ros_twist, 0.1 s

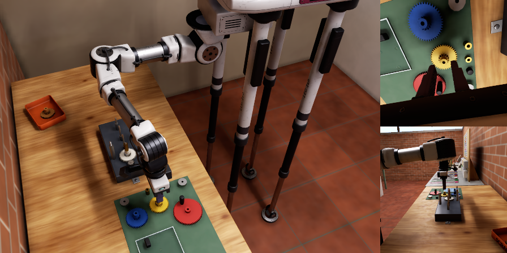R 517 420 919, 0 1 -100, 12 -99 -1, 28. Base. Camera 592 1016 1850, -20 -66 -73, -96 28 1

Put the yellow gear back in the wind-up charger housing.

twist: {linear: {x: -0.004, y: 0.002, z: -0.081}, angular: {x: 0.00, y: 0.00, z: 0.00}}
gripper: {position: 0.028}
cmd_vel: {linear: {x: 0.000, y: 0.000}, angular: {z: 0.00}}
